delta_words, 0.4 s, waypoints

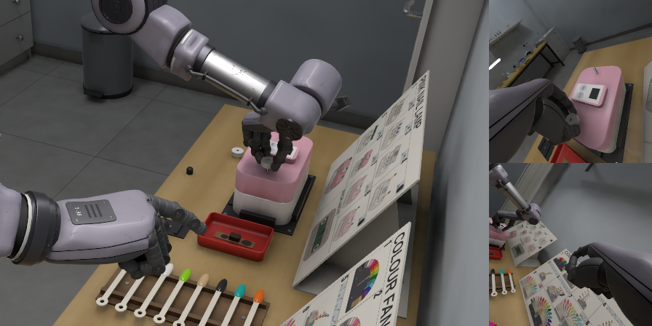R -52 467 526, 44 88 20, 79 -48 37, 0, tips 32 78 95, 26 110 122, 5 41 64, -11 37 59, -27 36 54. L 108 633 1030, 1 100 0, 56 -1 -83, 18, tips 15 -30 124, 22 -63 125, 5 -63 125, -12 -43 56, -28 -40 50. Base. Camera 759, 5 53 85, 100 -10 0

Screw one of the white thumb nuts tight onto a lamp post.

R right 0 tipaway 0t500501500i500500500m500500500r500500500l500500500 L left 1 down 9 ccw 14 tipleft 1 close 15t503476491i499514495m500511495r500500500l500500500 B500500500
